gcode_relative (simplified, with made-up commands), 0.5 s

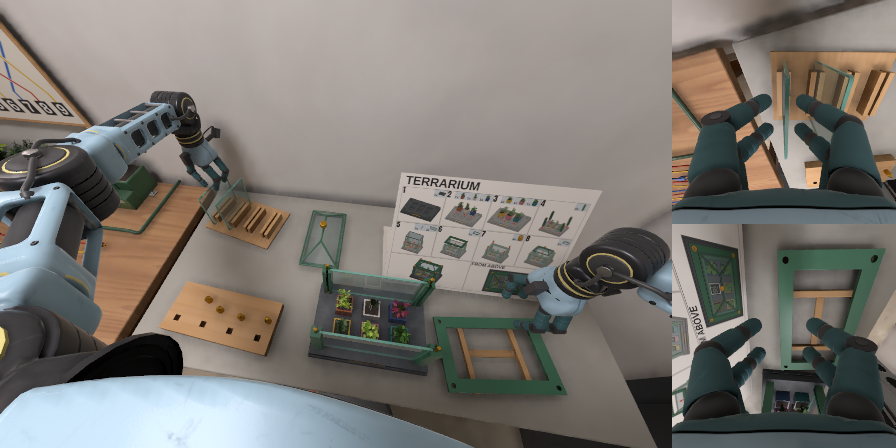R 385 -317 120, 1 0 -100, -97 -24 -1, 46, tips 19 -31 131, 19 31 131, -19 30 131, -19 -30 131. L 552 509 134, 0 0 -100, -12 -99 0, 24, tips 19 20 131, 19 -21 131, -19 -20 131, -19 20 131. Base. Head 15 53. Camera 126 19 635, 58 15 -80, 26 -97 0

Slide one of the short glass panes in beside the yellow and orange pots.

T1 G91 G1 X0.0 Y0.0 Z0.0 A0.0 B0.0 C0.0 S45.1
T2 G91 G1 X0.3 Y0.2 Z-6.5 A0.0 B0.0 C0.0 S22.0
T2 M100 (thumb) 0.0 -2.0 -0.5
T2 M100 (index) 0.0 2.8 0.0
T2 M100 (middle) 0.0 2.7 0.1
T2 M100 (ring) 0.0 -3.3 0.0
